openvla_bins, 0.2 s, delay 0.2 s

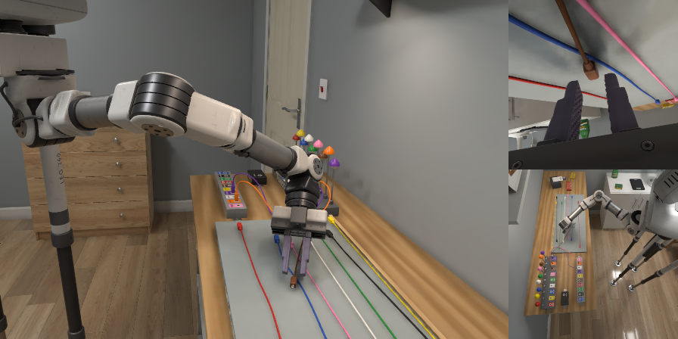R 79 194 758, -15 87 -47, 98 8 -18, 24. Base. Camera 442, 3 -96 -28

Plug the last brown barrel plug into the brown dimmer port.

128 128 129 128 128 128 55 128 128 128
